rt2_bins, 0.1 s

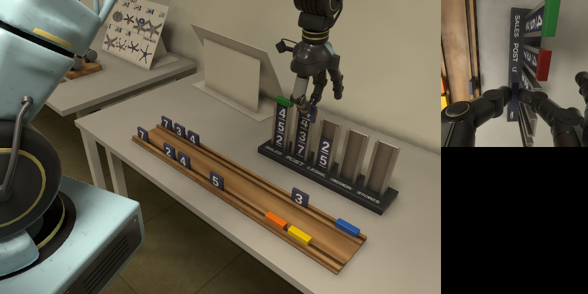R 746 -220 234, 11 -3 -99, 94 -31 11, 2, tips 0 -14 174, 30 95 176, 0 11 176, -30 94 176. Camera -118 -383 678, 74 36 -56, 43 -90 0

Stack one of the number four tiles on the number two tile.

0 135 116 130 128 128 128 255 128 128 128 128 128 128 128 128 128 128 128 128
